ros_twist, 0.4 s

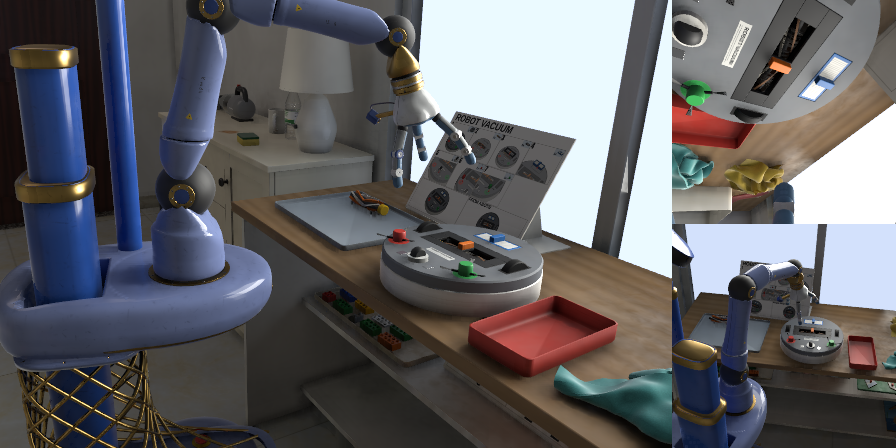R 523 -92 998, 33 -7 -94, 91 30 29, 142, tips 0 -82 147, 71 41 147, -71 41 147. Base. Camera 30 -1174 1271, 26 91 -32, 96 -26 3

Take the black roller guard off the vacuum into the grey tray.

twist: {linear: {x: 0.014, y: -0.007, z: -0.022}, angular: {x: 0.01, y: 0.07, z: 0.01}}
gripper: {position: 0.142}
thumb: {thumb_x: 0.000, thumb_y: 0.005, thumb_z: 0.000}
index: {index_x: -0.005, index_y: -0.002, index_z: 0.000}
middle: {middle_x: 0.005, middle_y: -0.002, middle_z: 0.000}
cmd_vel: {linear: {x: 0.000, y: 0.000}, angular: {z: 0.000}}
